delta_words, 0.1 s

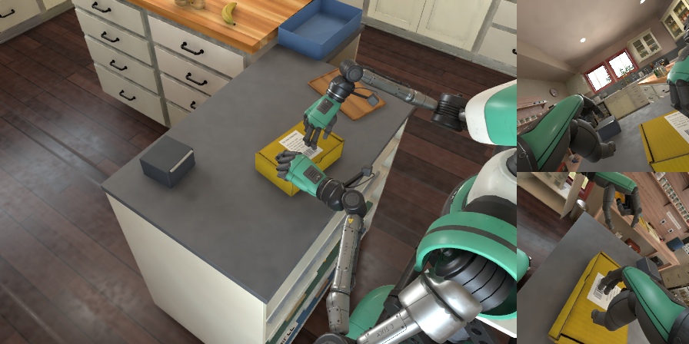R 179 911 905, -2 100 6, -74 2 -67, 38, tips 15 21 125, 24 75 126, 6 73 125, -10 40 66, -21 39 59. L 69 842 734, -49 67 55, 57 73 -38, 32, tips 15 -14 124, 15 -79 125, 7 -43 74, -10 -40 66, -22 -39 59. Base. Camera 1871, 0 76 65, 100 0 0

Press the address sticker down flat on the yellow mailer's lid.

R left 21 near 22 cw 1 close 1t500500500i500498500m500500501r500500500l500500500 L left 37 up 11 near 33 tipnear 5 cw 4 tipleft 4 close 1t500500500i500500500m500500500r500500500l501500500 B500500500
